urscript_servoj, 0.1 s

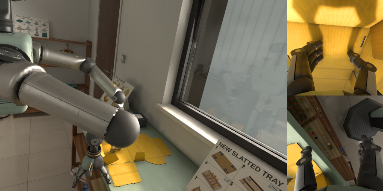R joints 74 43 -113 119 -65 -27 6, 350 -190 14, 1 -1 -100, -92 39 -1, 126, tips 0 -75 145, 23 74 147, 0 74 147, -23 74 147. L joints 81 8 -115 72 -62 0 58, 540 34 20, 1 -1 -100, 14 99 -1, 66, tips 0 43 145, 23 -41 147, 0 -41 147, -23 -41 147. Torso joints 829. Base. Camera 145 -817 669, 52 80 -31, 85 -50 15
servoj([1.2898, 0.7420, -1.9675, 2.0808, -1.1418, -0.4716, 0.1116]) # right
rq_move(0) # right
set_thumb([0.000, -0.075, 0.145]) # right
set_index([0.023, 0.074, 0.147]) # right
set_middle([0.000, 0.074, 0.147]) # right
set_ring([-0.023, 0.074, 0.147]) # right
servoj([1.4224, 0.1353, -2.0057, 1.2631, -1.0806, -0.0060, 1.0146]) # left
rq_move(121) # left
set_thumb([0.000, 0.043, 0.145]) # left
set_index([0.023, -0.041, 0.147]) # left
set_middle([0.000, -0.041, 0.147]) # left
set_ring([-0.023, -0.041, 0.147]) # left
set_torso([0.829])
set_base([0.000, 0.000, 0.0000])

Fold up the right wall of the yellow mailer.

servoj([1.2922, 0.7421, -1.9631, 2.0677, -1.1409, -0.4527, 0.1012]) # right
set_thumb([0.000, -0.075, 0.144]) # right
servoj([1.3966, 0.1190, -2.0235, 1.2267, -1.0621, -0.0126, 1.0019]) # left
rq_move(120) # left
set_thumb([0.000, 0.043, 0.146]) # left
set_index([0.023, -0.050, 0.148]) # left
set_middle([0.000, -0.042, 0.147]) # left
set_ring([-0.023, -0.042, 0.147]) # left
set_torso([0.827])
